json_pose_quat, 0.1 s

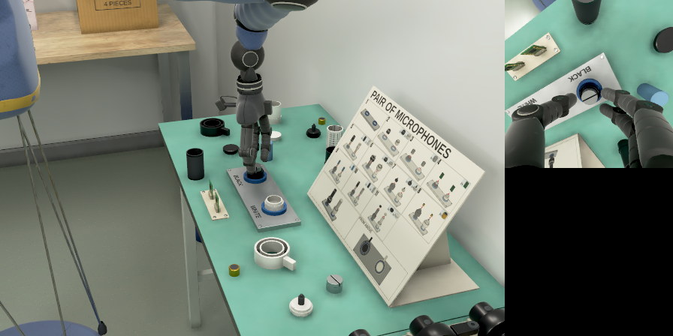R 637 -173 867, 4 -5 -100, 62 78 -1, 40, tips 0 -32 177, 15 30 178, -15 30 178. Base. Camera 138 -1417 1576, 32 82 -48, 93 -37 0
{"arm": {"position": [0.637, -0.173, 0.867], "rotation": [0.029, 0.330, 0.943, -0.015], "gripper": 0.040, "thumb": [0.000, -0.032, 0.177], "index": [0.015, 0.030, 0.178], "middle": [-0.015, 0.030, 0.178]}, "base": [0.000, 0.000, 0.000]}

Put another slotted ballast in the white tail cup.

{"arm": {"position": [0.636, -0.191, 0.890], "rotation": [0.023, 0.330, 0.943, -0.015], "thumb": [0.000, -0.033, 0.177], "index": [0.015, 0.031, 0.178], "middle": [-0.015, 0.031, 0.178]}}
